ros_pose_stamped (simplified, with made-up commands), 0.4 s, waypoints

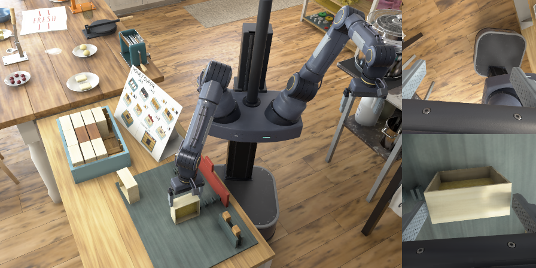R 546 -290 126, 3 -6 -100, 47 -88 7, 110. L 363 330 455, 0 0 -100, 0 -100 0, 110. Base. Camera 1408 -217 1314, -72 -1 -70, -4 100 2
right_pose: {position: {x: 0.5461, y: -0.2895, z: 0.1263}, orientation: {x: 0.970, y: 0.241, z: 0.008, w: 0.034}}
right_gripper: {position: 0.1100}
left_pose: {position: {x: 0.3629, y: 0.3303, z: 0.4552}, orientation: {x: 1.000, y: 0.000, z: -0.001, w: 0.001}}
left_gripper: {position: 0.1100}
base: {forward: 0.0000, left: 0.0000, turn_left: 0.000}

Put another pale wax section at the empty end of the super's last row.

right_pose: {position: {x: 0.5475, y: -0.2924, z: 0.1149}, orientation: {x: 0.971, y: 0.241, z: 0.001, w: 0.002}}
left_pose: {position: {x: 0.3630, y: 0.3299, z: 0.4553}, orientation: {x: 1.000, y: 0.000, z: -0.001, w: 0.000}}
